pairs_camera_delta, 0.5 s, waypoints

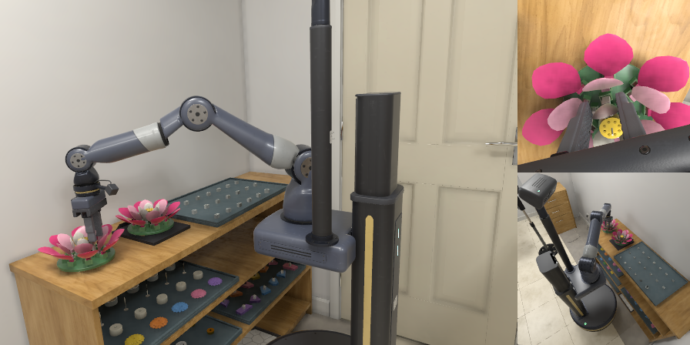R -470 179 1040, 7 97 21, 0 21 -98, 31. Base. Camera 468, -4 -97 -22

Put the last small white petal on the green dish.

position x=+1 y=+16 z=+3 grip=-2 | base forward=+0 left=+0 turn_left=+0.0
